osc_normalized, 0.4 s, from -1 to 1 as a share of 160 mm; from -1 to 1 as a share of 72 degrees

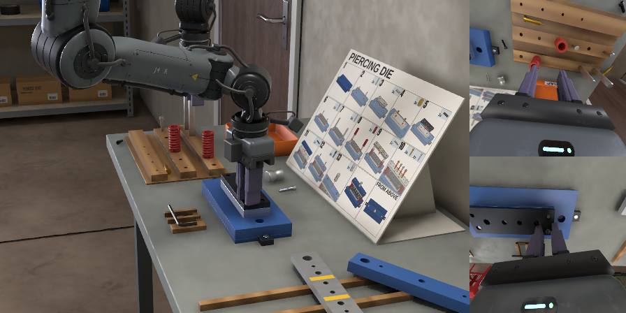R 331 -71 69, 0 0 -100, 21 -98 0, 18. L 322 302 154, 0 0 -100, 0 100 0, 40. Base. Camera -58 -1219 605, 28 89 -35, 96 -29 1

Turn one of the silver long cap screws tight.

[0.006, 0.000, 0.007, -0.001, 0.001, 0.334, 0.61, 0.000, 0.000, 0.000, 0.000, 0.000, 0.000, 0.15, 0.000, 0.000, 0.000]
